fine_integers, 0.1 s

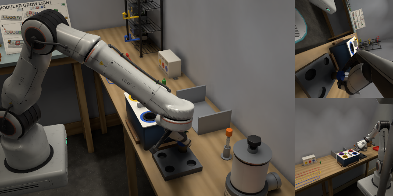R 598 -115 77, 51 17 -84, -30 95 1, 17, tips 21 40 176, 21 95 177, 9 61 99, -14 57 88, -30 57 79. Base. Camera 303 -970 800, 17 83 -52, 97 -22 -3
59826,-11487,7683,-3824,25475,1277,1658,2119,4035,17621,2149,9529,17729,929,6117,9883,-1361,5705,8819,-2972,5681,7920,0,0,0

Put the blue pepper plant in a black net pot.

59774,-11340,10229,-3840,25470,1277,170,2139,4670,17495,2186,9054,17622,928,6105,9490,-1411,5756,8421,-2924,5783,7626,0,-2,0
